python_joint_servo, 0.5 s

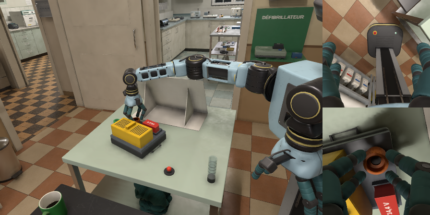R joints 93 70 -102 50 97 -83 145, 466 -616 89, 0 0 -100, -97 -26 0, 27, tips 19 -22 131, 19 21 131, -19 22 131, -19 -25 131. L joints 112 44 -87 126 -66 95 -6, 332 107 248, 0 0 -100, 0 -100 0, 112, tips 19 66 131, 19 -66 131, -19 -66 131, -19 66 131. Torso joints 708. Base. Camera 680 292 632, -32 -82 -47, -92 39 -5
right.servo_j([1.616, 1.223, -1.787, 0.879, 1.693, -1.445, 2.525])
right.gripper.move(0.027)
right.move_thumb(0.019, -0.022, 0.131)
right.move_index(0.019, 0.021, 0.131)
right.move_middle(-0.019, 0.022, 0.131)
right.move_ring(-0.019, -0.025, 0.131)
left.servo_j([1.952, 0.765, -1.510, 2.201, -1.156, 1.666, -0.106])
left.gripper.move(0.112)
left.move_thumb(0.019, 0.066, 0.131)
left.move_index(0.019, -0.066, 0.131)
left.move_middle(-0.019, -0.066, 0.131)
left.move_ring(-0.019, 0.066, 0.131)
torso.move(0.708)
base.move(0.000, 0.000, 0.000)

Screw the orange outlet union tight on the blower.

right.servo_j([1.644, 1.220, -1.817, 0.876, 1.702, -1.448, 1.386])
right.gripper.move(0.031)
right.move_thumb(0.018, -0.024, 0.131)
right.move_index(0.019, 0.023, 0.131)
right.move_middle(-0.019, 0.024, 0.131)
right.move_ring(-0.019, -0.024, 0.131)
left.servo_j([1.960, 0.764, -1.514, 2.199, -1.150, 1.664, -0.107])
torso.move(0.706)
